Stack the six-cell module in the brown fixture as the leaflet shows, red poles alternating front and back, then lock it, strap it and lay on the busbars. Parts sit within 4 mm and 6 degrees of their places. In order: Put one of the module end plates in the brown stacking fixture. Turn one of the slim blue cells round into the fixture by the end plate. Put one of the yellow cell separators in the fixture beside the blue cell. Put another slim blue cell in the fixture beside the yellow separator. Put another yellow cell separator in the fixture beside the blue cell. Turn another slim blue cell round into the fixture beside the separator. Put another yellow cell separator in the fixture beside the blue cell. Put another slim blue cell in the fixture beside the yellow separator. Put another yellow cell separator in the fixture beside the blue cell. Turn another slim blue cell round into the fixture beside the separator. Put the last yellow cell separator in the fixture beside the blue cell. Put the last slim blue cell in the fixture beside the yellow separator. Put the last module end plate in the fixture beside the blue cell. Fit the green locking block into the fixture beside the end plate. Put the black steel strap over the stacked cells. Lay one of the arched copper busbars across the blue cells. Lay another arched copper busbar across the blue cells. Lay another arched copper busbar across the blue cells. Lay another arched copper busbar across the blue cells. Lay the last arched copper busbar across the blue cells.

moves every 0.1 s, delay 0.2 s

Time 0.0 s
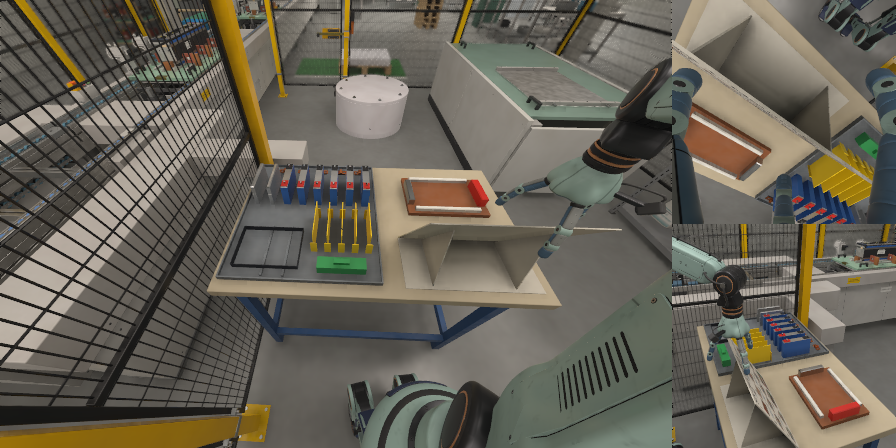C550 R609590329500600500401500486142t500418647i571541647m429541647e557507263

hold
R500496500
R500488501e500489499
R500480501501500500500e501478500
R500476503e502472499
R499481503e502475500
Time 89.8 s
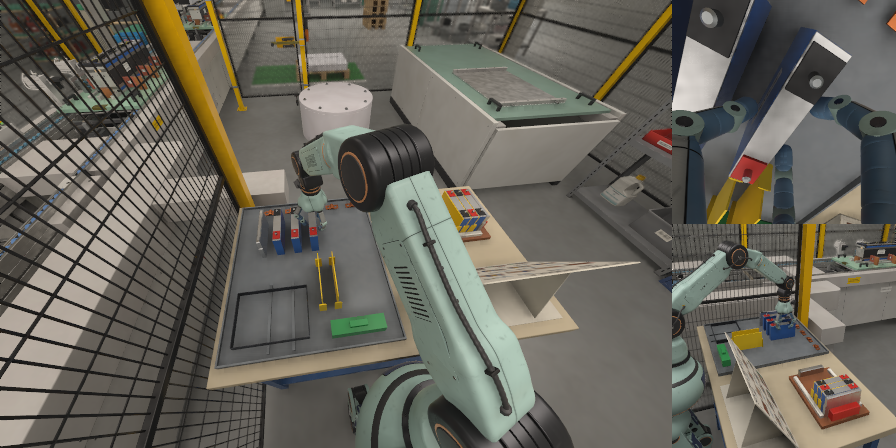C550 R481652383500600500599500514052t500466646i529517646m471517646e515546316

Rt500512500i490494500m510495500
Ri490494500
Rt500506500i490494500m510494500
Rt500506498i494496497m505496498
Rt500518491i481488488m518488489
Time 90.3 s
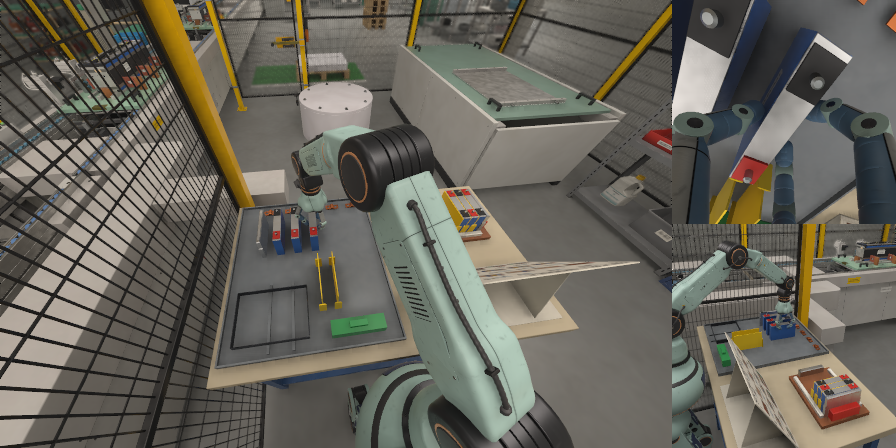C550 R481652383500600500599500514037t500473647i522513647m478513646e515546316

Rt500530483i471482477m528482478
Rt500532481i472480477m528481477
Rt500535480i480479483m521480482
Rt500534481i488479488m514479487
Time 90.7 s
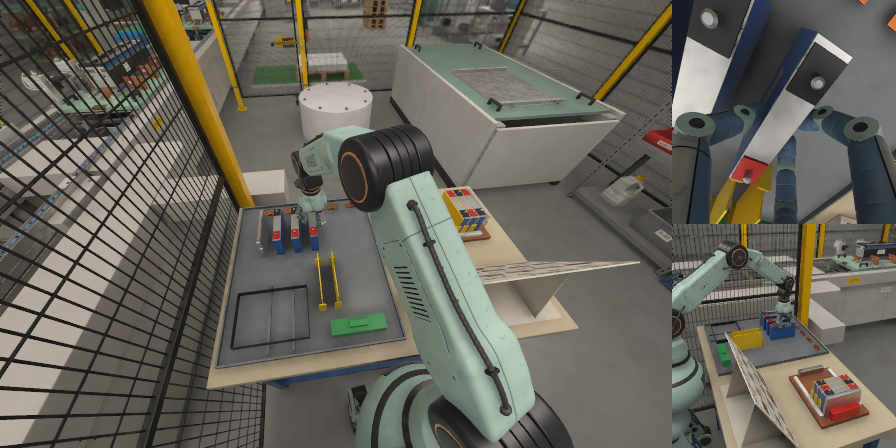C550 R481652383500600500599500514019t500474646i507511640m492511641e515546316

Rt500533482i488478488m513479487
Ri489477488m513478487
hold
Rt500533481i490476488m512477487
hold
Rt500534480i492476488m510477487
hold
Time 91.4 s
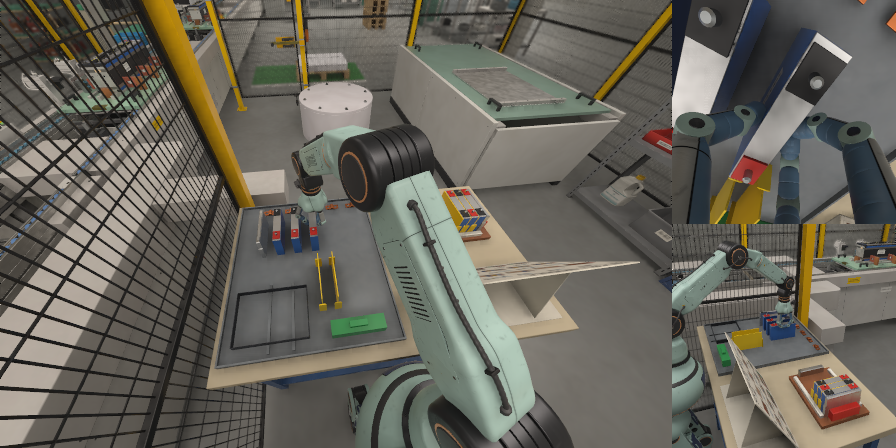C550 R481652383500600500599500514018t500474646i506510641m493510641e515546316

Ri493475488m509476487
Ri494475489m508476488
hold
Rt500535479i496474489m507476488
R499495500i497474490m506476489
R499487500
R504475500i498474490m504475489
R512463501500500499500
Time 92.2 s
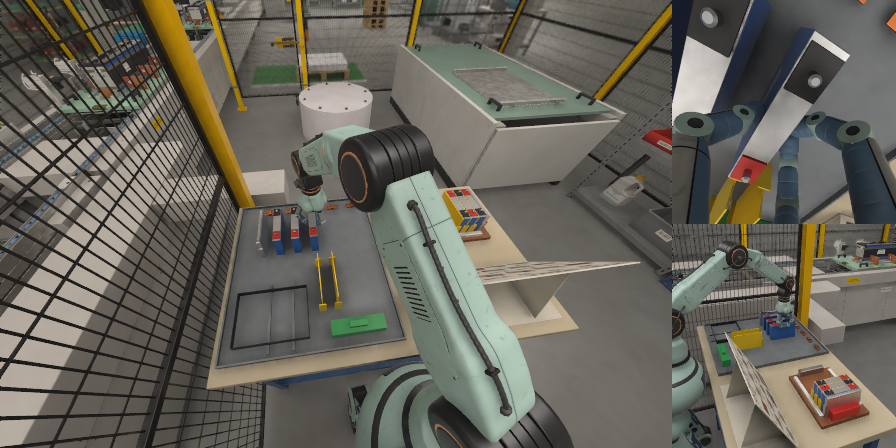C550 R481650382501600500599499514018t500473647i506509641m493509641e516545315

R527458503500500498500
R544462506500500497500
R557473507500500497500t500537478i498476491m504476490
R563487508501500496500
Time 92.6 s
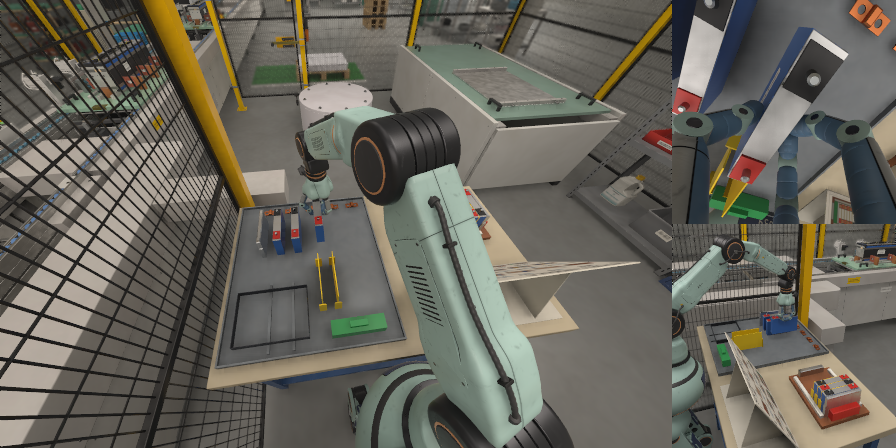C550 R492635384503600500599497514017t500472647i506509641m493509642e522536312

R566495508501500496500
R565498508500500496500
R566498508500500495500
R566497508501500495500
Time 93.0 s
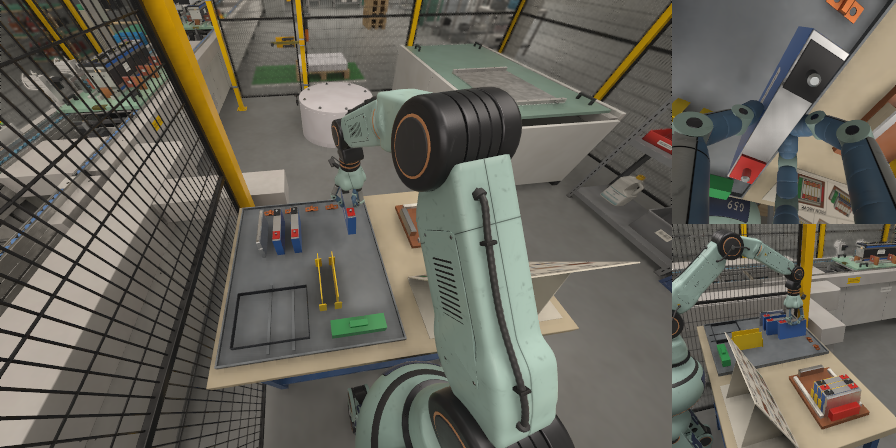C550 R520632387509600501599491514017t500472647i507509642m493509642e534532311

R566497508501500496500
R566498508500500496500
R565498508500500495500
R566498508501500495500t500538477i499476491m503476490
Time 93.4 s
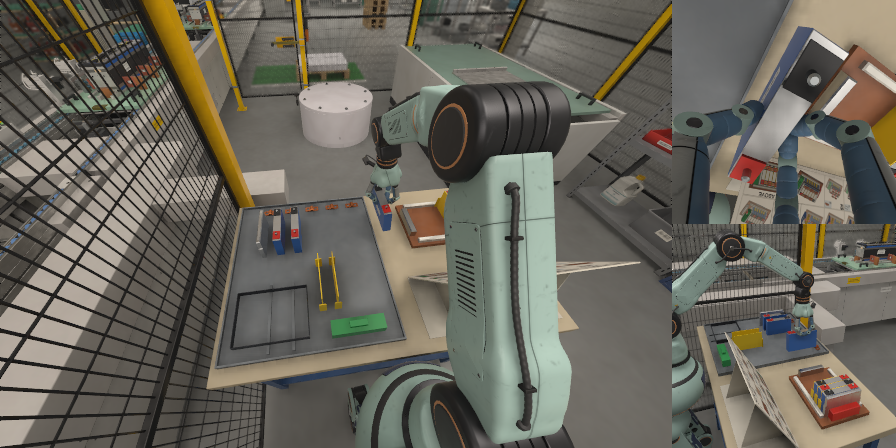C550 R549632391514599501598486514017t500472647i507509642m493509642e545531312

R564500508501500495500
R565503508501500496500
R561509508501500496500
R555514507501500496500
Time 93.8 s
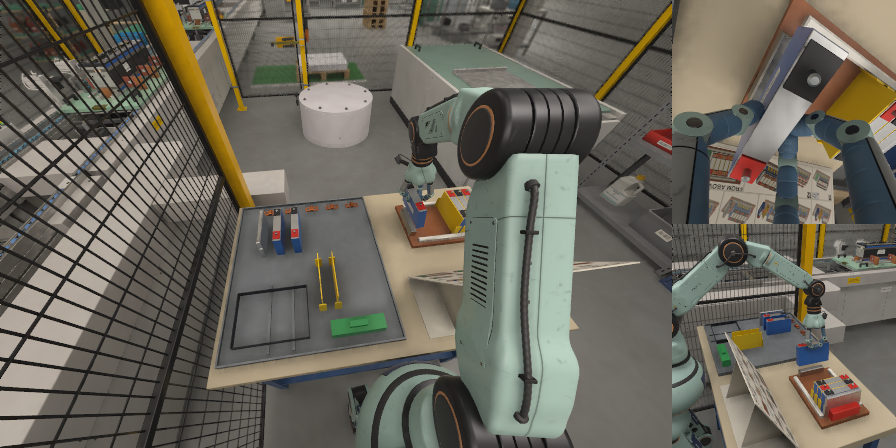C550 R578633394521598502597479514017t500472647i507509642m493509642e556534315

R543515505500500496500
R529511504
R515505502
hold
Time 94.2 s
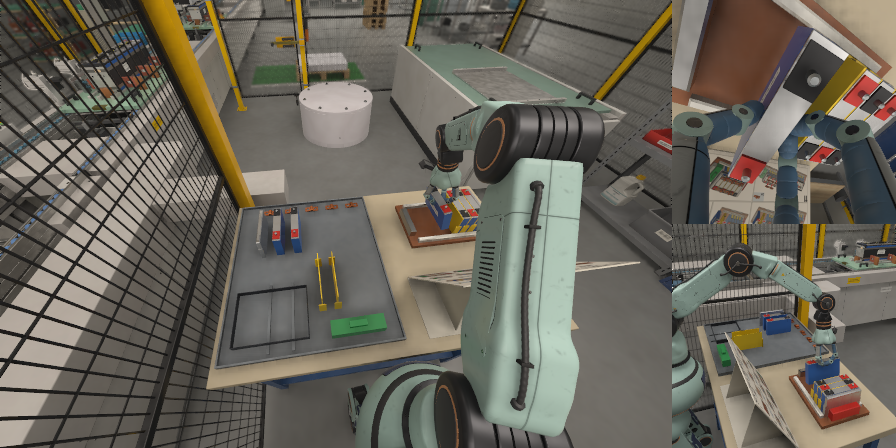C550 R597640396525597502596475514017t500472647i507509642m493509642e564541319

hold
hold
R499498500
hold
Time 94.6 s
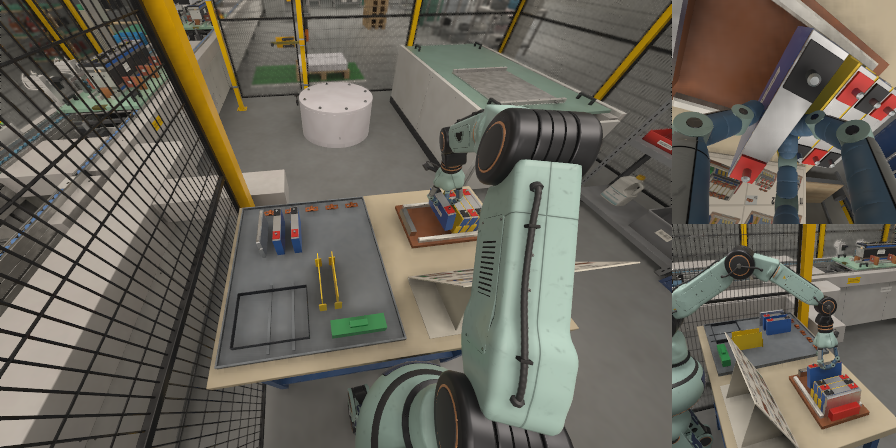C550 R599641397525597502596475514017t500472647i507509642m493509642e565541319

R500498500
R501502500501500499500
R502507500502500499500
R503511500
R503511500
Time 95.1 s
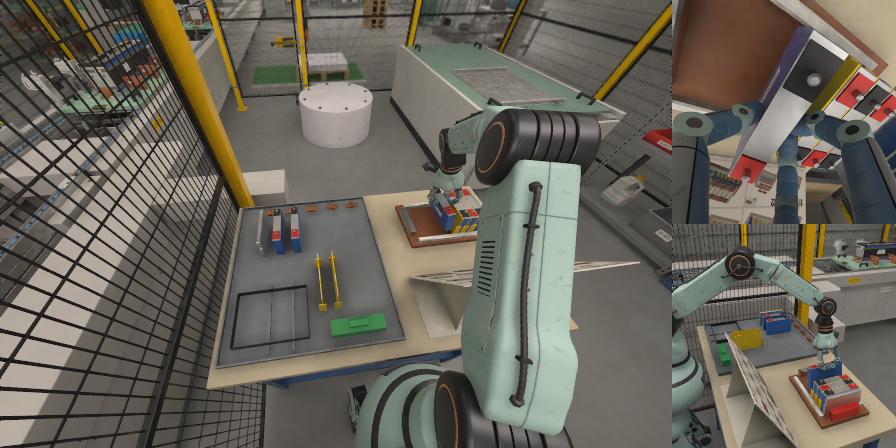C550 R599643397526596503596474513017t500472647i507509642m493509642e565542320

R505508500
R507504501
R507500501
R506499500
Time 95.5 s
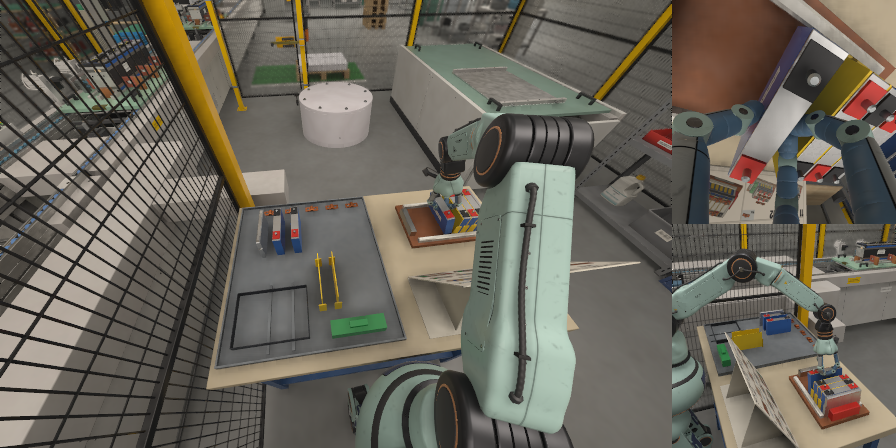C550 R601647397526596504596474513017t500472647i507509642m493509642e566544321

R503499500
R501502500t500530484i498483494m504483493
Rt500511496i499496499m502495498
R500500499t500499500i501500500m499500500
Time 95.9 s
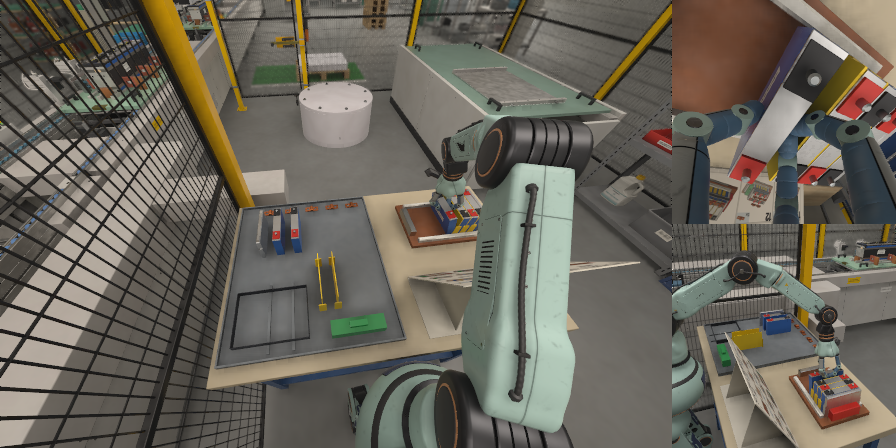C550 R603648398526596504596474513018t500472647i507509642m493509642e567545322

Rt500497500i503501500m497501500
Rt500495500i505502500m495502500
Rt500496500i515505503m486505503
Rt500496500i517505504m484505504
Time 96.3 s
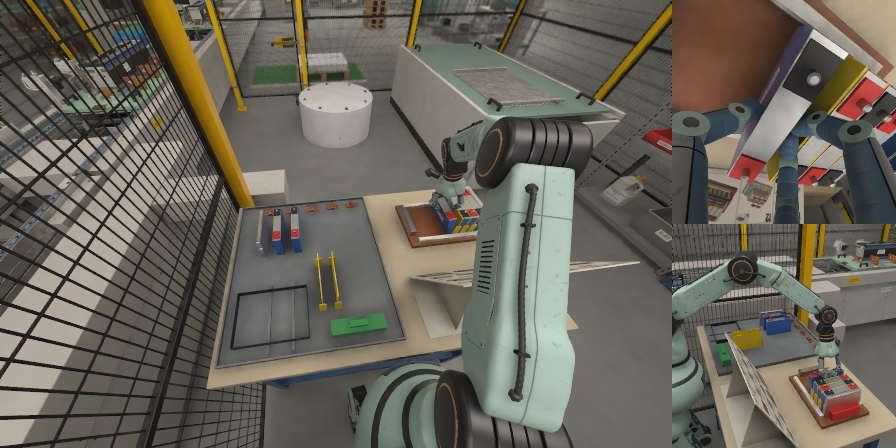C550 R604648398526596504596474513024t500468647i509510642m491510642e567545322

Rt500501500i513504504
Rt500504499i507502502m493502502
Rt500505500i505502502m495502502
Rm496502502
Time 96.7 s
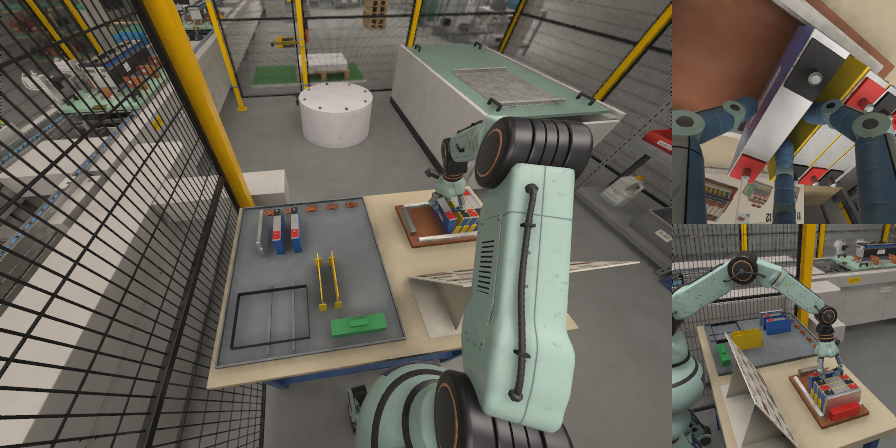C550 R603648397526596504596474513042t500467647i523514646m476514645e567545322

Ri504502501
Ri503502501m497502501
Rm497503501
R500497500501500498500i502502501
R500495500501500497500
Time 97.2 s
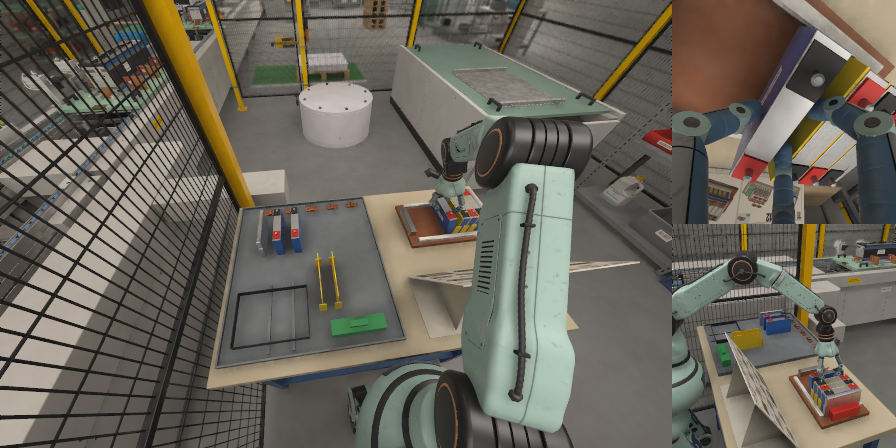C550 R603648397526596504596474513044t500470647i527514647m474514647e567545322

R500493500501500496500i501502500
R501493501500500496500i499501500m500502500
R503493501500500497500
R505494501i498500500m501502500
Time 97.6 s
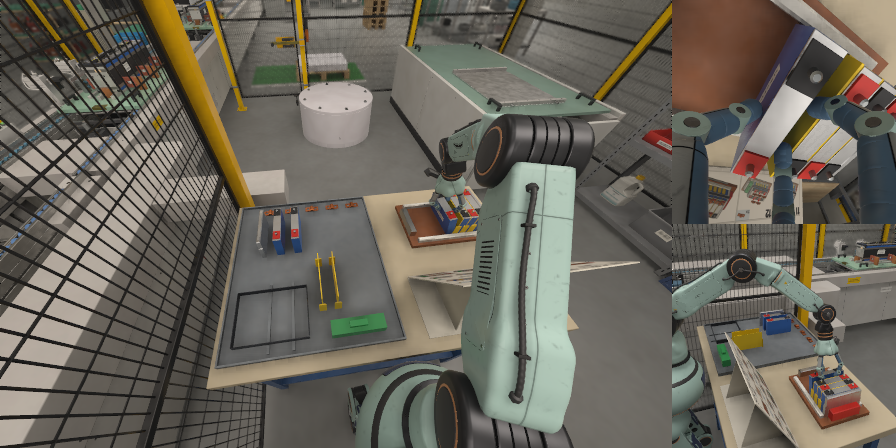C550 R603646397531595505594469513047t500470647i528515647m472515647e565543321

R504492501m501502500
R502490500m501500500
R498487499500500501500m501499500
R495485499500500502500t500507500i494496500m506496500
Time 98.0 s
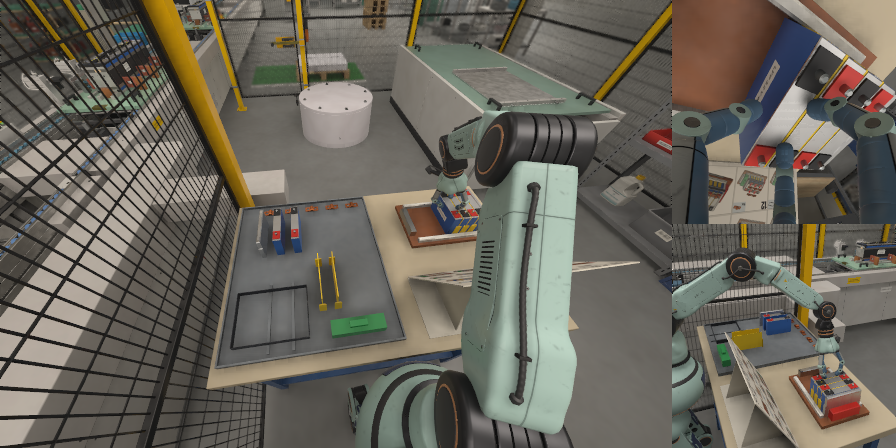C550 R605643398532594505594467513046t500470647i526516647m473517647e565542320

R491488496t500504499i495497498m504497498
R484493490499500502500t500514495i483490492m517489492
R469494480499500503500t500505500i495497500m505497500
R456493472499500504500i499499502m501499502
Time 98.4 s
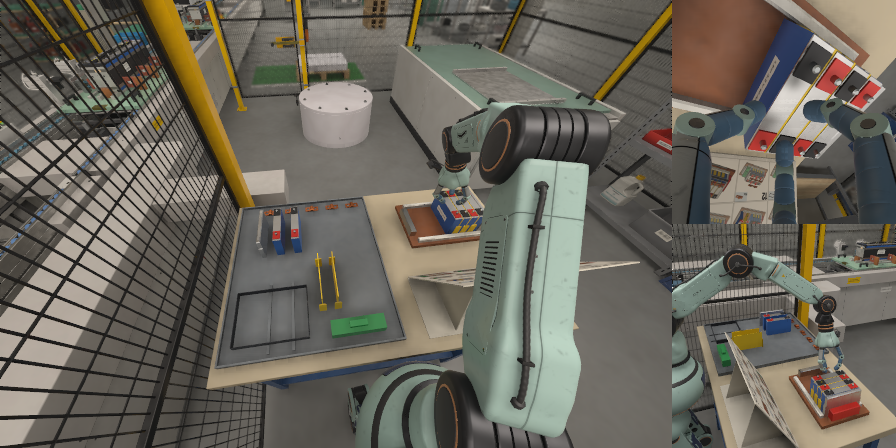C550 R602637396531595505594469513035t500475646i522513646m477514646e564538317

R449494466499500504500t500500503i502501504m498501504
R444496463499500505500t500506498i492495497m508495497
R443499462498501506500t500518491i478487487m522487487
R443501462498501506500t500499500i501500500m501500500
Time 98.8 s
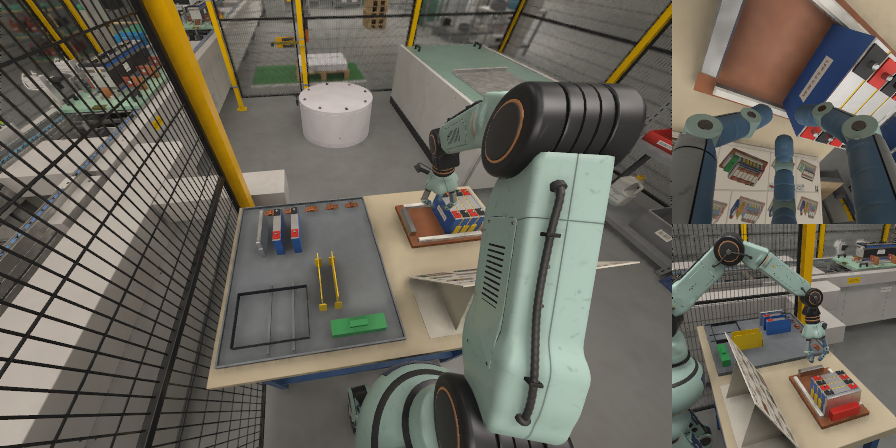C550 R582635384525597505596474513025t500480647i517510647m482511647e555526307

R443501463498500505500t500494503m494504504
R442501463499500505500
R442501462499500506500m495503502
R443501463498500506500
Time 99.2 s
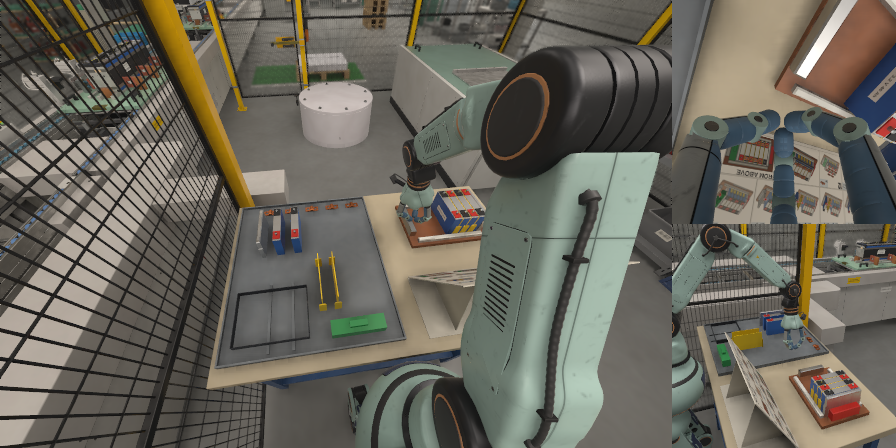C550 R557635368519598503597481514016t500483646i513507645m487508646e546518297

R442501462498500506500
R442502462498501506500
R442504463498501506500
R444506464498500506500
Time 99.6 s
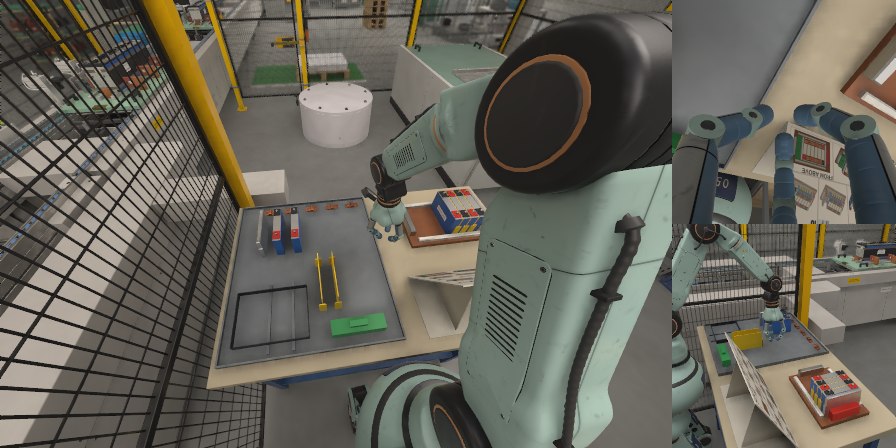C550 R532636352511599502598489514022t500481647i517509646m484509646e539514287

R447510465499500506500
R451512468499500505500
R465510478499500504500
R477508486499500503500
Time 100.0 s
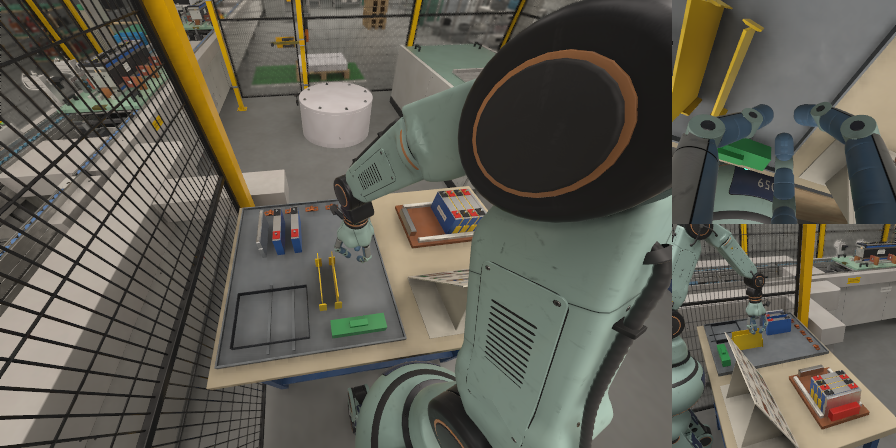C550 R508639336504600501599496514022t500481647i517509646m484510646e533513283

R490504494
R497501498
hold
hold
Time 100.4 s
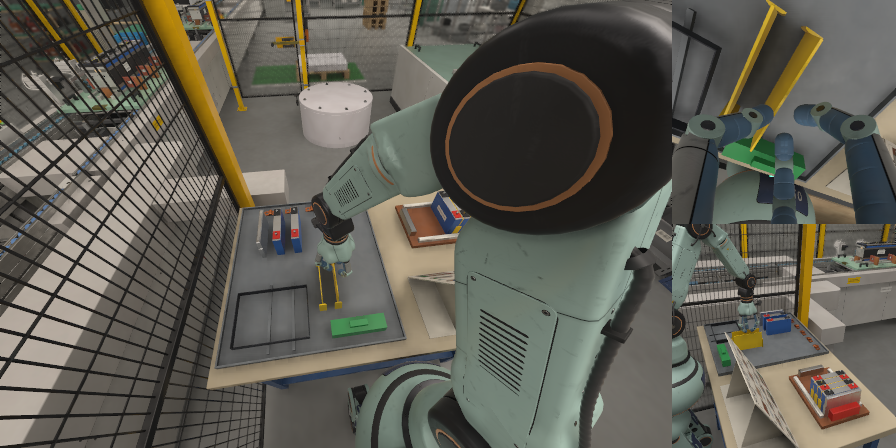C550 R500642331502600500599498514022t500481647i517509646m484510646e530513283

R499509500
R498518499500500501500
R498522499
R500520500
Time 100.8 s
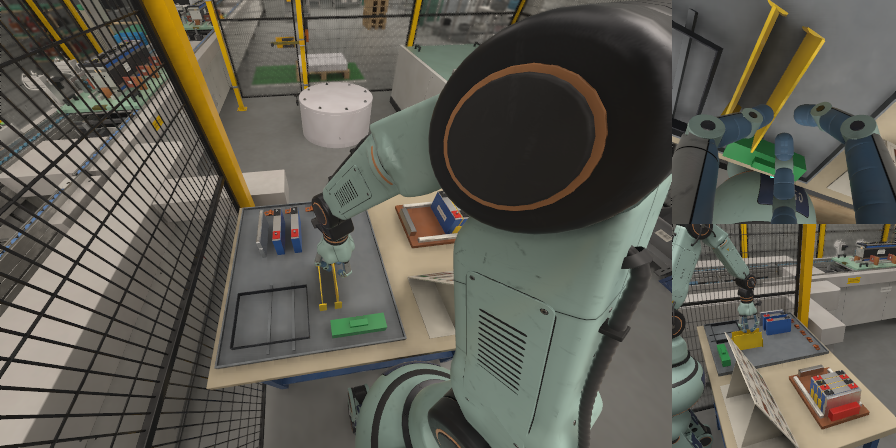C550 R500644331501600500599499514022t500481647i517509646m484510646e529515285

R500512500
R500504500
hold
Rt500506499i496498500m504498500
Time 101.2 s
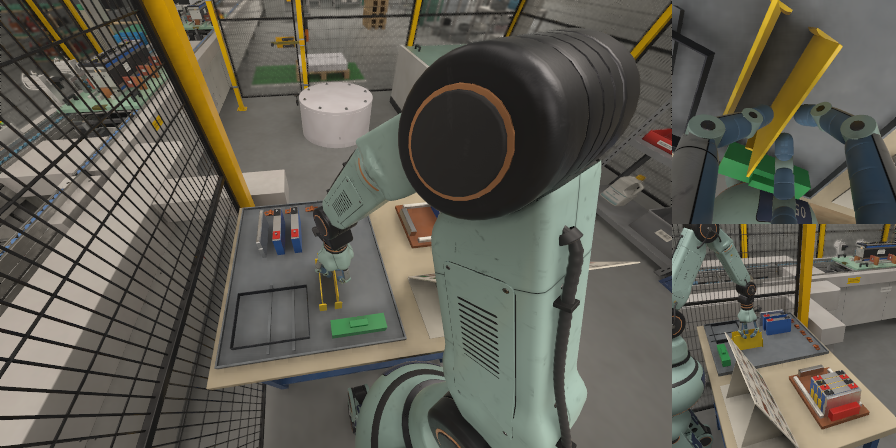C550 R499651331500600500599500514022t500481647i517509646m484510646e527517289

hold
Rt500505500m504498500
Rt500504500i496498500m504497500
Rt500504500i496498500m504497500
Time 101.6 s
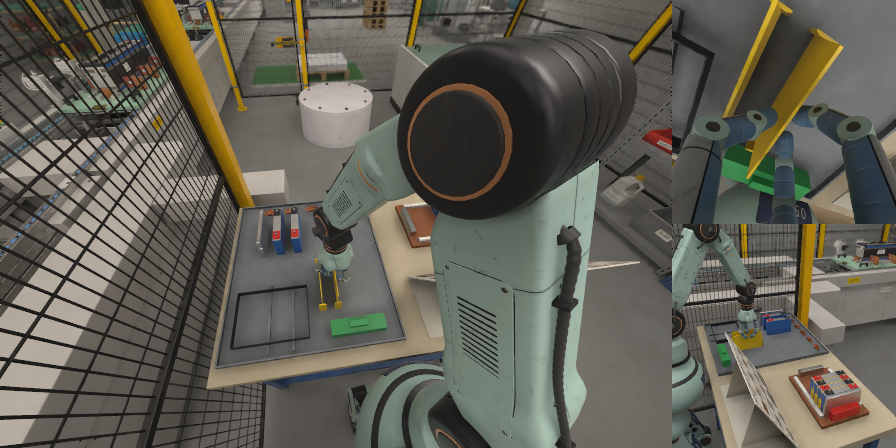C550 R499651331500600500599500514014t500486646i513507646m487508646e527517289

Rt500505500i496498500m504497500
Rt500504500i496498500m504497500
Rt500499500i500499500m505497500
Rm506497500
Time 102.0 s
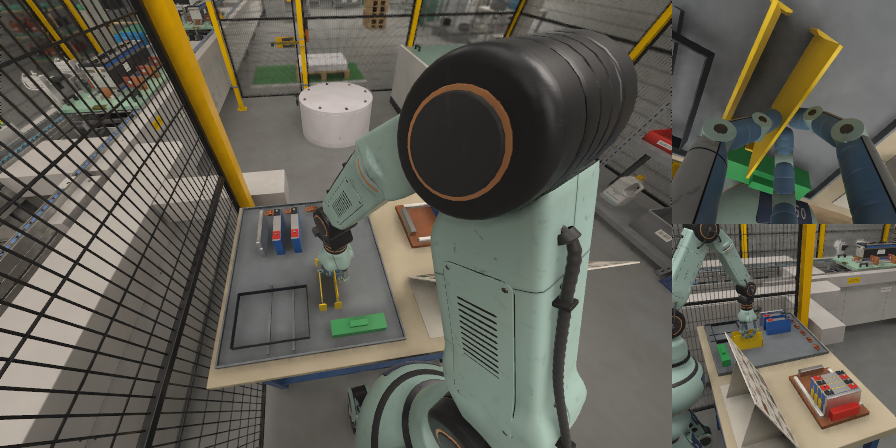C550 R499651331500600500599500514007t500490647i510506647m490506647e527517289

Rt500503499i498498499m502498498
Rt500515493i484491490m515491489
Rt500526484i471484477m526484476
Rt500531477i466480467m533479466
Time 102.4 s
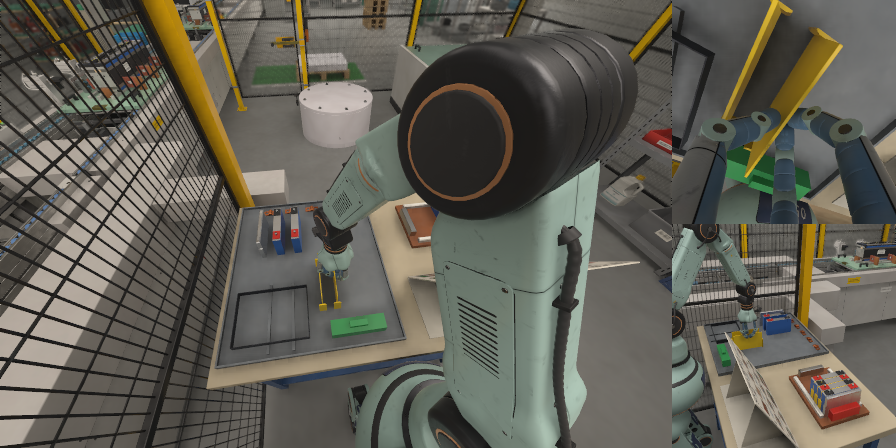C550 R499651331500600500599500514002t500490647i508505646m494505646e527517289

Rt500530478i468480469
Rt500529479i468480469m531479468
Rm532480467
hold
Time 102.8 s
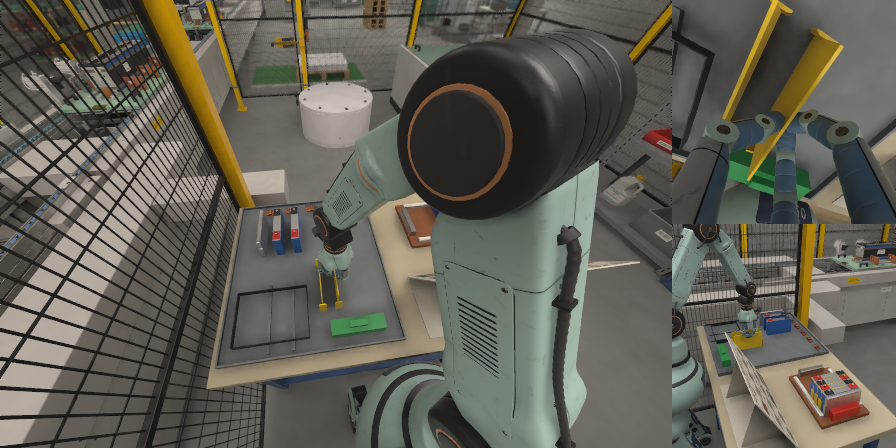C550 R499651331500600500599500514000t500492646i505505645m495505645e527517289

R500498500
R500492500
R501484501
R506472505
R514464510499500499500
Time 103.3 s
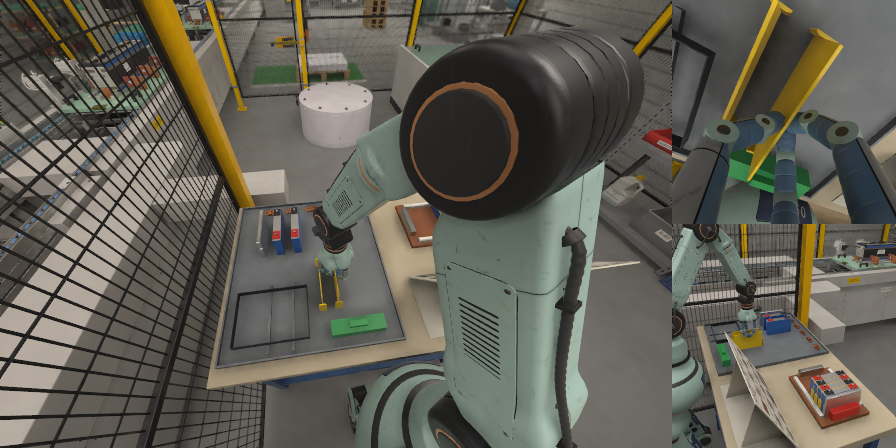C550 R499649331500600500599500514000t500492646i506505645m496505645e528516286

R527465519499499497500
R540472529499499496500
R548483535499500495500
R551494537500500495500
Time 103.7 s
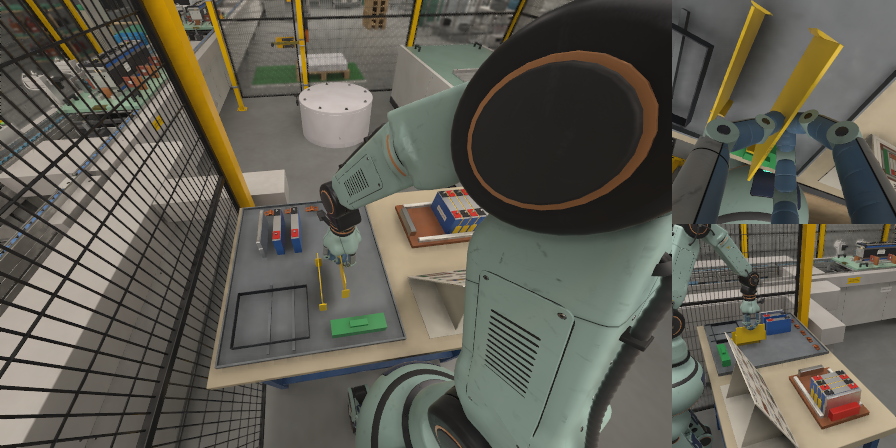C550 R508634337503600499599498515000t500492646i506505645m496505645e536512282

R553500539500500495500
R553501538500500494500
R553501538500500494500
R553501539500500495500
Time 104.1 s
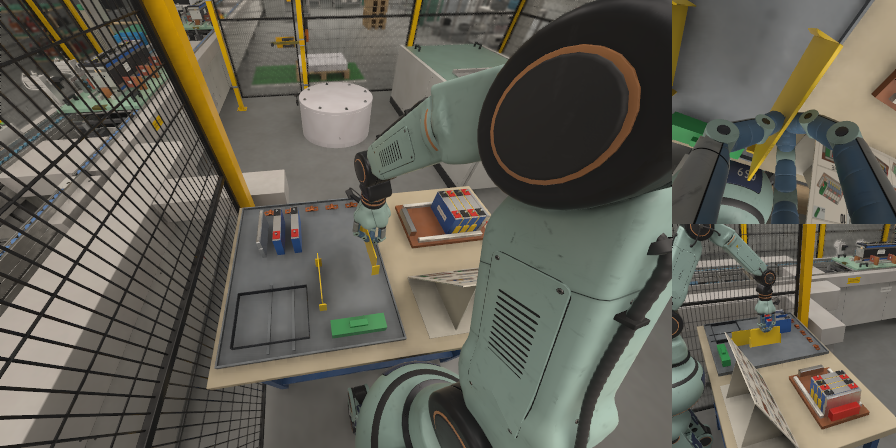C550 R531631353508600498599492514000t500492646i506505645m496505645e541515289

R553501538500499494500
R554501539500499494500
R553501538500500495500
R553502539500500495500
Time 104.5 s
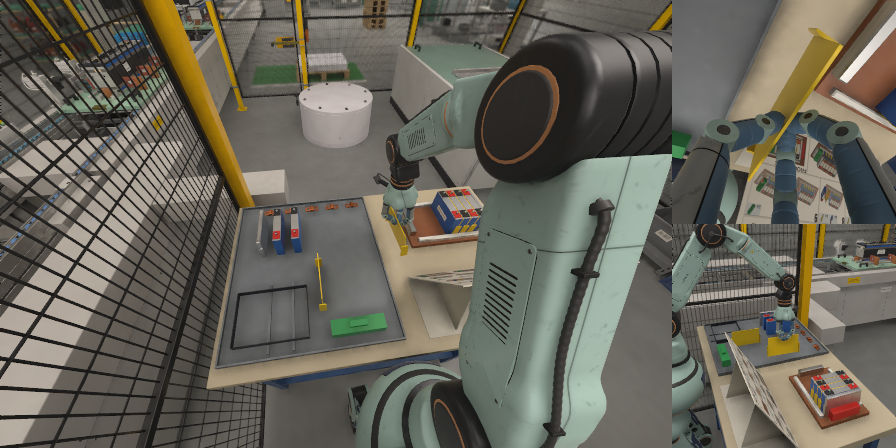C550 R554631369516599497598485515000t500492646i506505645m496505645e548521301

R553506539500500494500
R552511538500500494500
R548517535500499495500
R541520530501499496500
